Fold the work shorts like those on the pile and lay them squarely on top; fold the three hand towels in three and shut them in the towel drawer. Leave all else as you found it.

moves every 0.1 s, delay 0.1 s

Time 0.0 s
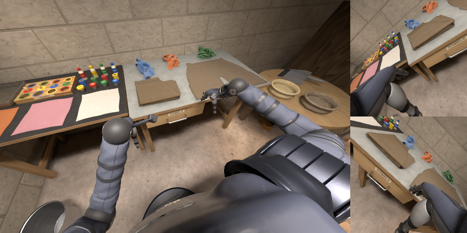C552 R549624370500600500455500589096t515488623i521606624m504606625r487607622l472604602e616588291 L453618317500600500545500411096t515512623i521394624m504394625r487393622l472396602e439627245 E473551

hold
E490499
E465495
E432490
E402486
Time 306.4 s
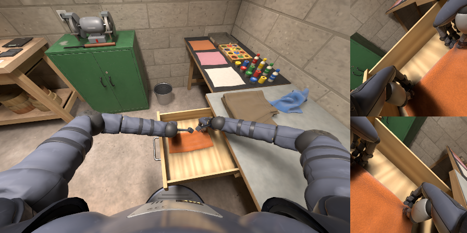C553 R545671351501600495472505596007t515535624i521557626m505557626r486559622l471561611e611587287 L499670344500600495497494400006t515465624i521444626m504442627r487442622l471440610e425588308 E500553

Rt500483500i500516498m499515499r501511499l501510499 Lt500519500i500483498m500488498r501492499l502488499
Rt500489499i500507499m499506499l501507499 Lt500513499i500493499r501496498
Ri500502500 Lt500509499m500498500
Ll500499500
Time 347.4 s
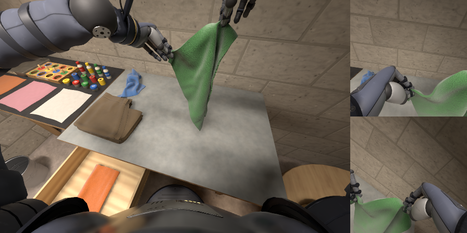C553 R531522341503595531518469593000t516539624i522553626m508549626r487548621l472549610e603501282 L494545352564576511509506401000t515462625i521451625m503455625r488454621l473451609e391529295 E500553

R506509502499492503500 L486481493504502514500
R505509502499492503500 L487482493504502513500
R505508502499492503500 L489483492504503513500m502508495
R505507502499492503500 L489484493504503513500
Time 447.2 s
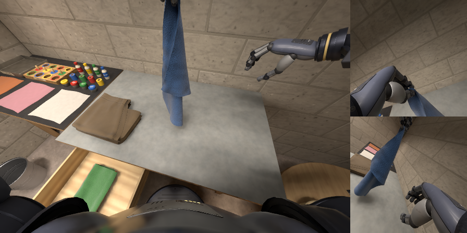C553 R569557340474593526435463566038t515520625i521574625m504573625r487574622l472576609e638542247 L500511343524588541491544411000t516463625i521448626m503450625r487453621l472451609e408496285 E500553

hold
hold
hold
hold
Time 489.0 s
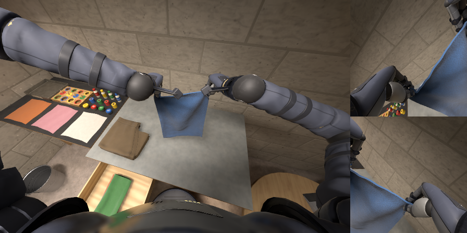C553 R537589349491595531489468594000t517542625i522553626m505550625r487547622l472548609e619571286 L481589350491595531482529406000t516462625i521449626m503450625r487453621l472451609e412508299 E500553

hold
hold
R501503499 L499505499
R502507498500500499500 L498511498e495513506
R502512498 L498517497500500499500e492522509
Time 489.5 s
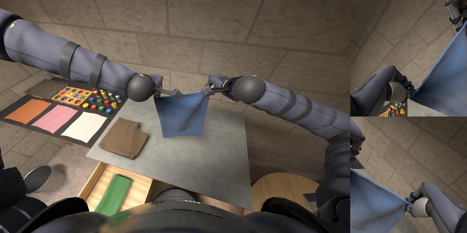C553 R537590349491595531489468594000t517542625i522553626m505550625r487547622l472548609e619571286 L481590350491595531482529406000t516462625i521449626m503450625r487453621l472451609e412509299 E500553

R502516499500499499500 L497522498
R501519500 L497525500500501499500
R501521500500500499500e501506495 L498526501500501499500e495525510
R502524503501500499500e501507496 L498526504501500499500e494532512
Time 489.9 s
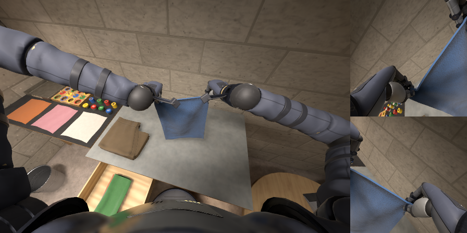C553 R538598349492595531488468594000t517542625i522553626m505550625r487547622l472548609e620574284 L480601349493595530482529406000t516462625i521449626m503450625r487453621l472451609e409520304 E500553

R501525507502500500500 L498526507502500499500e496531510
R501525511502500500500 L499525511503500499500e497530509
R501524513502500500500 L499523513503500500500e498531508
R501522516502501501500 L499521516502500500500
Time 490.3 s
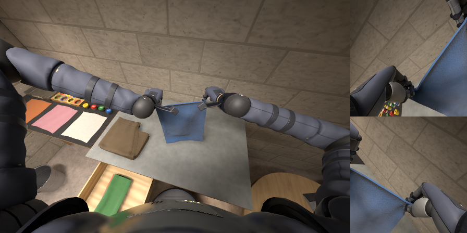C553 R538609353493594533488466593000t517542625i522553626m505550625r487547622l472548609e620579282 L480612354494594534482532407000t516462625i521449626m503450625r487453621l472451609e408534308 E500553

R501519518503501501500 L499520518502500500500
R501518520 L500519519502501500500
R501517521502500500500 L500518520502501500500
R501517522502500500500 L499517521502500500500e501519503
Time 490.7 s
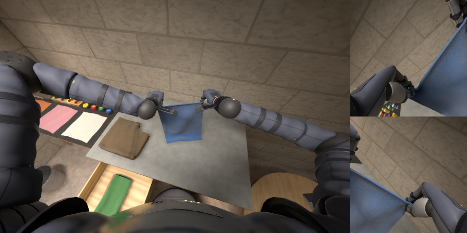C553 R538616360492593536489464593000t517542625i522553626m505550625r487547622l472548609e618582282 L480619360494593536482534408000t516462625i521449626m503450625r487453621l472451609e409540310 E500553

R500517521502500500500 L499518520e499525502
R500517521502500500500 L499518520502500499500e501523502
R500517521502500501500e492506505 L499517521e505516503
R501517521e496502503 L500517521502500500500e508513504
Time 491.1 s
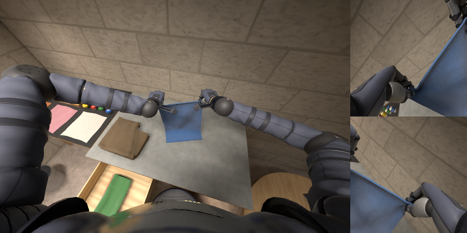C553 R538624371492592538489461591000t517542625i522553626m505550625r487547622l472548609e613586285 L480627370495592538482536409000t516462625i521449626m503450625r487453621l472451609e411550312 E500553

R501517520502500500500e490506505 L500517521e509513504
R501517520 L500518520501500500500e508513503
R500517521 L500518521502500500500e509514503
R500517521502500501500 L499518521e510514503
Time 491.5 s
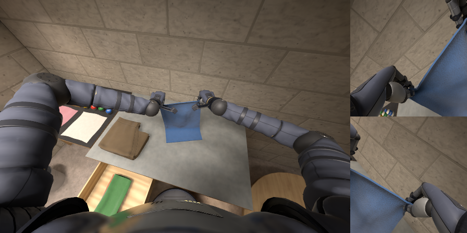C553 R538631378492592539488460591000t517542625i522553626m505550625r487547622l472548609e610589287 L480634378495592539482538409000t516462625i521449626m503450625r487453621l472451609e413554313 E500553

R500517521 L499518521502500500500e509514502
R501517520502500500500 L500518520502501499500e510515502
R501517520502501500500 L500517520e511515502
R501517518502501501500 L500516519502500500500e511515501
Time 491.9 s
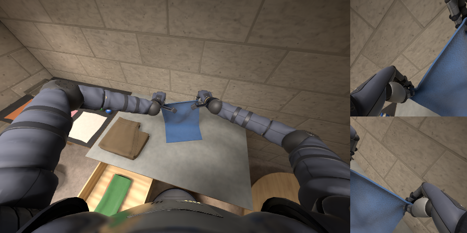C553 R538639387491591541488458590000t517542625i522553626m505550625r487547622l472548609e605592290 L480642387496591541482540410000t516462625i521449626m503450625r487453621l472451609e418561314 E500553

R500515517 L500515517e512514501
R501511514502500500500 L500512514e509511500
R501507510 L499508511501500500500e508508501
R501504505 L500504505
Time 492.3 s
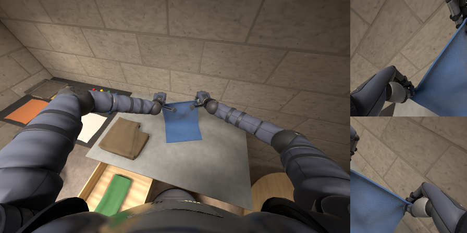C553 R539646393491590543489456589000t517542625i522553626m505550625r487547622l472548609e599595292 L480649393495590542482541411000t516462625i521449626m503450625r487453621l472451609e423567314 E500553

hold
hold
hold
L499500500
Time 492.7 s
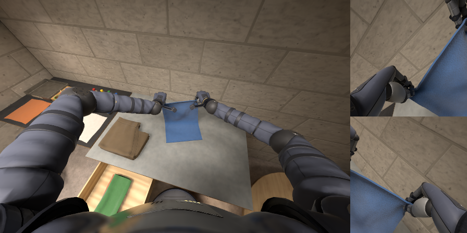C553 R539646394491590543489456589000t517542625i522553626m505550625r487547622l472548609e598596292 L480649394496590543482542411000t516462625i521449626m503450625r487453621l472451609e424568315 E500553

hold
hold
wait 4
R501501498500499500500 L500501495501499500500
R502503496500498500500 L501503489501498499500
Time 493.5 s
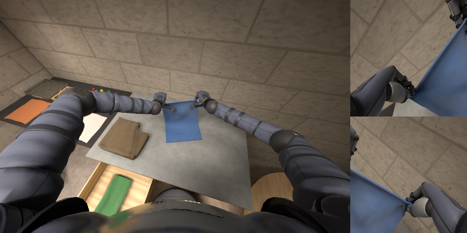C553 R539646394491590543489456589000t517542625i522553626m505550625r487547622l472548609e598596292 L480649394495590543482542411000t516462625i521449626m503450625r487453621l472451609e424568315 E500553

R503505492501496500500 L503506483501496499500
R504507489501495501500 L504508479501495499500
R505509486501495501500 L505510476501495499500e503509499
R505510484501495501500 L504511476501495500500
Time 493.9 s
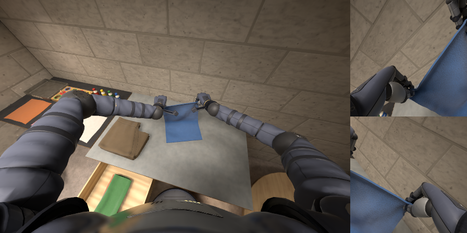C553 R540649391488589544484455588000t517542625i522553626m505550625r487547622l472548609e602597289 L481652387494590544488543411000t516462625i521449626m503450625r487453621l472451609e423572314 E500553

R504513483501496500500 L504513476501497500500
R505514481501498500500 L504514477
R504515479 L503516479501499500500
R504516477501500500500 L503517479e504512497
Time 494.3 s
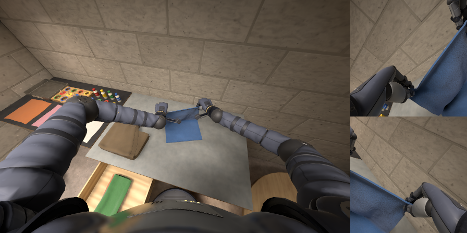C553 R542654383486589544481454587000t517542625i522553626m505549625r487547622l472548609e605601281 L483657377493589545492545411000t516462625i521449626m503450625r487453621l472451609e423577312 E500553

R504517477 L504517479e504511497
R504517477501500501500 L504517479501500500500e503513496
R504517477 L504518478e499519492
R504517477501500500500 L503517479e497522490
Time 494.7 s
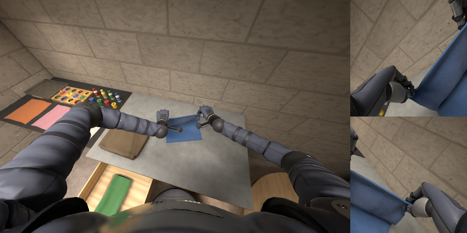C553 R543661374486588545481453586000t517542625i522553626m505549625r487547622l472548609e606605275 L484664369493588546492546411000t516462625i521449626m503450625r487453621l472451609e425581311 E500553

R504517478 L502516480
R503517478 L502517479501500500500
R503516479e501508481 L503517479
R503517478e501508481 L503517479
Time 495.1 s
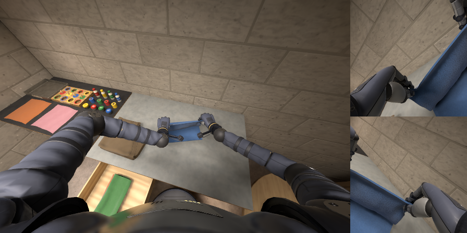C553 R544668365486588546481452586000t517542625i522553626m505549625r487547622l472548609e607610266 L486671360493588547492546412000t516462625i521449626m503450625r487453621l472451609e425589307 E500553

R503517478501500501500e500508480 L503516480
R503517478 L502517480501500500500
R503517479 L502517480
R502518479 L502517479
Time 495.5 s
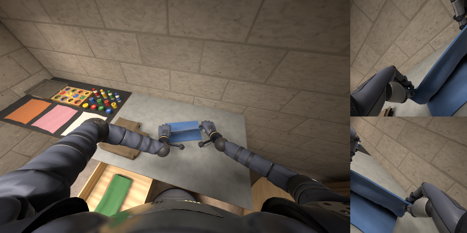C553 R545675356485587546481451585000t517542625i522553626m505549625r487547622l472548609e607614257 L487678351493588548492547412000t516462625i521449626m503450625r487453621l472451609e426596304 E500553

R502518479 L502517480e499519486
R502518479 L502518481499500500500e499519485
R502518479499500499500 L501518481e502515488
R502518479 L502516480
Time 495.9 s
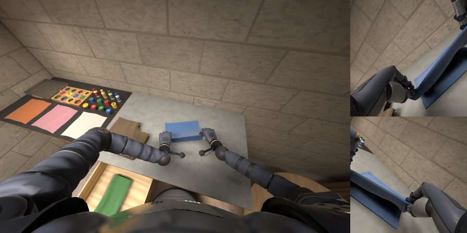C553 R546683347485587546481451585000t517542625i522553626m505549625r487547622l472548609e605617249 L488686343493588547492547412000t516462625i521449626m503450625r487453621l472451609e427603299 E500553

R503517479 L502516480499500500500
R502518478499500500500 L502517480
R502517479498500500500 L501516480498500501500
R502516479496500499500e502499492 L501515480496500501500
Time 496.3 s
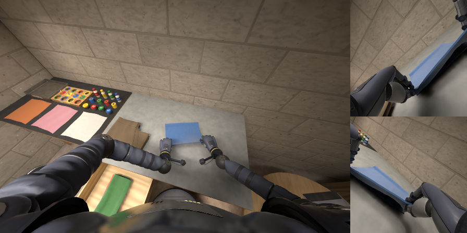C553 R547691337486588545481453586000t517542625i522553626m505549625r487547622l472548609e603620241 L489693334493588546492546411000t516462625i521449626m503450625r487453621l472451609e429609294 E500553

R502515478495500499500e505496495 L502513479494499500500e498511487
R503514478494500498500e506496496 L503512479493499500500e496511487
R502512478492499498500 L502509480492499500500e497506492
R502508481492499498500 L501506482492499501500e498502497
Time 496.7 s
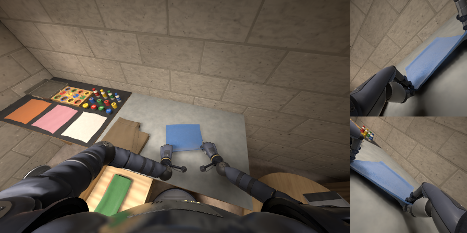C553 R548698328488591539480459589000t517542625i522553626m505549625r487547622l472548609e604619238 L490699325492592539492538408000t516462625i521449626m503450625r487453621l472451609e429614289 E500553

R502505487493500498500 L501504486493500501500e499501499
R500504491494500499500 L501503490494500500500e499500500
R501502495 L500502496
hold
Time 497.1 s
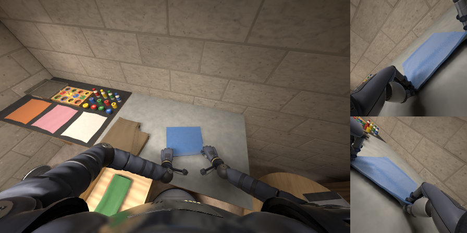C553 R549701321490595529479469593000t517542625i522553626m505549625r487547622l472548609e608617239 L490701319491595529493529405000t516462625i521449626m503450625r487453621l472451609e428614289 E500553

R500500499
hold
Rt503536482i497478490m500491495r500501500l500501500 Lt504464481
R500500500499500500500t501523490i498489496m500500498r499508501l498507501 L500500499t502476489i499511495m501501498r499492501l498493501
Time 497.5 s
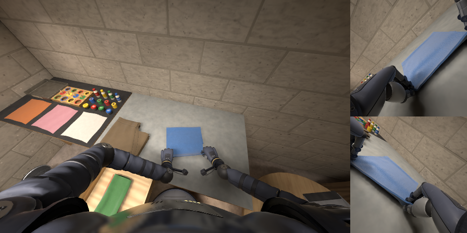C553 R549701321490595529479470593000t517542625i522553626m505549625r487547622l472548609e608617239 L490701318492595529493528404000t516462625i521449626m503450625r487453621l472451609e428614289 E500553

R500500499t499495498i499508500m500511500r498523503l498519502 L500500498499500500500t500502498i500489501m501489500r498479502l498484502
R500499498499500499500t499479500i499521500m500523501r499530501l500526501 L500499497t499519499i499476499m500477501r500474500l500473500
R500499497t499474500i499523498m500521501r500520499l501519499 L500499498499499500500t499524499i499477499m500480500r501483499
R500499497498499500500t500477500i499520497m500518500r502509498 L501499497498499500500t499519501i499483499m500486500r502491499
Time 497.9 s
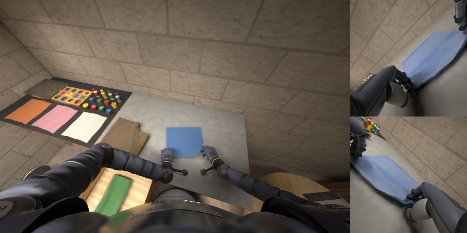C553 R549701320490596527479471593021t515531625i521567627m504565625r486573624l471571611e608616240 L490701317492596528493527404024t515472624i521433626m504434626r486430622l471429611e428614288 E500553

R501499497t500490499i500512497m500516499r501503498l501506499 L501499496t500507500i500494500m500492500r501494500l501494499
R501499497498500499500t500497500i500507498m500512499 L500499497498500501500
R500500496498500499500i500502499m500506499 L500499497498500501500m500498500
R500499497498500500500t500501500i500496501m500496500 L501498497498500500500
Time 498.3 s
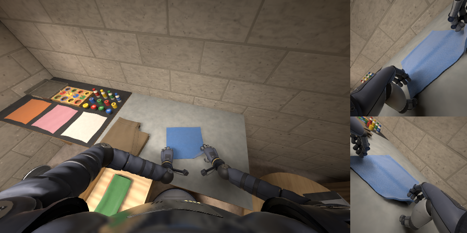C553 R549701319491597524478474594053t515515624i521584623m504584624r487578621l472579610e610615241 L490701316491596525494524403046t515484624i521422626m504423626r488423622l472420609e428614288 E500553

R500499497498500500500i500494502m500494501 L501499496498500500500
R500499496498500499500m500495501 L500499496498500500500
R500499496m500497501 L500499496498500500500
R501499497499500500500 L500499497
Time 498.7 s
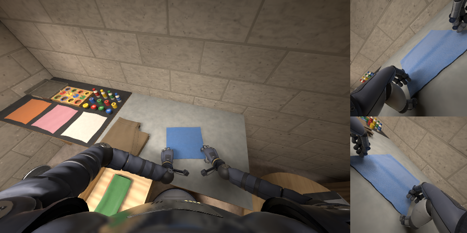C553 R549700317491597522478477595047t515517624i521578625m504578625r487578621l472579610e611614241 L491701314491597522494521403046t515484624i521422626m504423625r488423622l472420609e427614288 E500553

R501500497498500500500 L501499497499500500500
R500500498 L500499497498499500500
hold
L500500499
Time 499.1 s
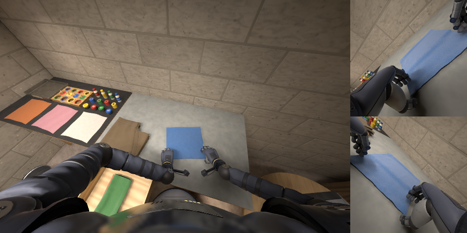C553 R550700316492598520478478595046t515517624i521578625m504577626r487578621l472579610e612613242 L491700313491598520494519402046t515484624i521422626m504423625r488423622l472420609e427614288 E500553

R500499499
L500500500
hold
R500499500499500500500t500497500i500503500m500503500r500503500l501503500 L500499500t500503500i500497500m500497500r500497500l500497500
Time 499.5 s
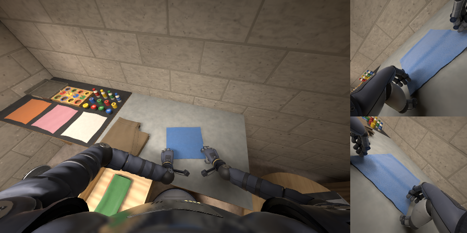C553 R550700316492598520478478595046t515517624i521578625m504577626r487578621l472579610e612613242 L491700313490598520494519402046t515484624i521422626m504423625r488423622l472420609e427614288 E500553

R499494500498500499500 L501493500499500500500
R498487501497500499500 L502487501497501500500e496492508
R497484502496500499500 L502483503496501500500e494489511
R495483505495501498500t500499500 L502483507495502499500e491487511
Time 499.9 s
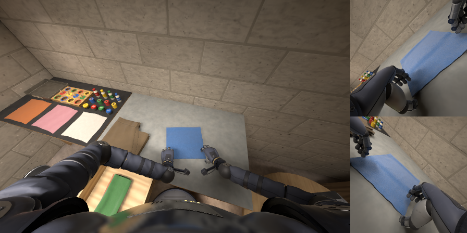C553 R549696316492598517478482596051t515514624i521580625m504580626r487581621l473582610e614611244 L491696313491598517494517402052t515486624i521420626m504420626r488420622l472417609e426612290 E500553

R492486512495502496500 L502485516495505497500e488483513
R489490520494503496500 L502489526494508495500e487480514
R487494525494503496500 L502494531494507495500e490481514
R489497527495503497500 L503497533495506496500e496484512
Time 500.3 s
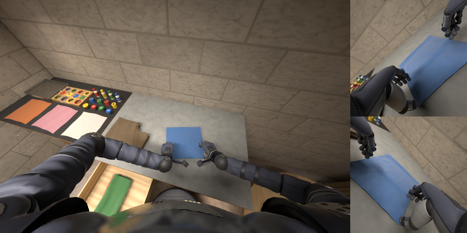C553 R546691322498600509480491598052t515513624i521581625m504580626r487581621l473582610e613610252 L493691321496599510486509401052t515487624i521420626m504420626r488420622l472417609e421605295 E500553

R491501528496502498500 L504500532496503497500e502488510
R494503527496500499500 L504503530496501499500e507492509
R496506526497500500500 L505506526497500500500e511495507
R497508525497500500500 L504507524497500500500
